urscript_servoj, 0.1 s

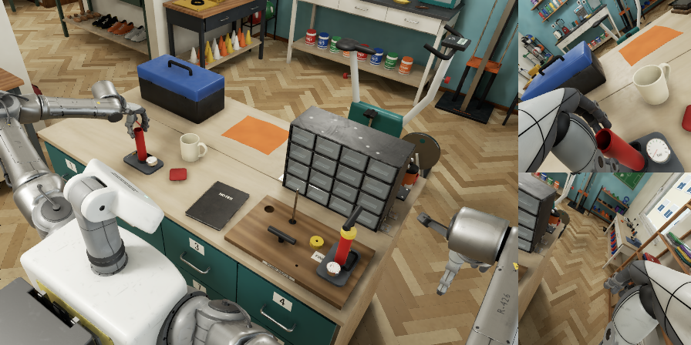R joints 51 125 -42 95 -71 66 -162, 463 -579 363, 0 0 -100, 93 -36 -1, 104, tips 9 -10 133, 25 112 135, 7 113 135, -11 113 131. L joints 96 97 -110 102 82 -39 39, 633 576 157, -1 0 -100, -99 -13 1, 43, tips 14 -21 134, 26 -80 136, 7 -81 135, -11 -44 71. Torso joints 707. Base. Camera -200 -466 1026, 67 39 -64, 54 -84 6
servoj([0.8815, 2.1774, -0.7246, 1.6494, -1.2472, 1.1467, -2.8229]) # right
rq_move(0) # right
set_thumb([0.009, -0.010, 0.133]) # right
set_index([0.025, 0.112, 0.135]) # right
set_middle([0.007, 0.113, 0.135]) # right
set_ring([-0.011, 0.113, 0.131]) # right
servoj([1.6717, 1.6964, -1.9123, 1.7813, 1.4282, -0.6770, 0.6753]) # left
rq_move(148) # left
set_thumb([0.014, -0.021, 0.134]) # left
set_index([0.026, -0.080, 0.136]) # left
set_middle([0.007, -0.081, 0.135]) # left
set_ring([-0.011, -0.044, 0.071]) # left
set_torso([0.707])
set_base([0.000, 0.000, 0.0000])

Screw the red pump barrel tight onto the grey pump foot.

servoj([0.8812, 2.1765, -0.7248, 1.6489, -1.2477, 1.1461, -2.8229]) # right
servoj([1.6519, 1.6691, -1.9066, 1.8530, 1.1275, -0.8859, 1.2851]) # left
